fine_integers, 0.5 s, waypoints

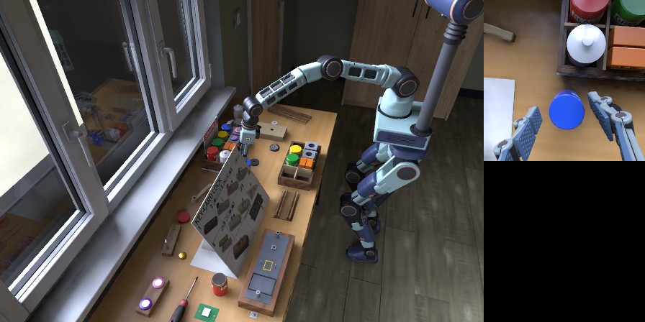R 648 378 105, 17 5 -99, 32 -95 1, 72. Base. Camera 214 1586 1214, 26 -71 -66, -95 -31 -3
64756,37791,10542,-30697,-5066,-2688,7173,0,0,0

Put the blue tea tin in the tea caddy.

63921,37447,8982,-30696,-5068,-2688,7174,15,-5,1
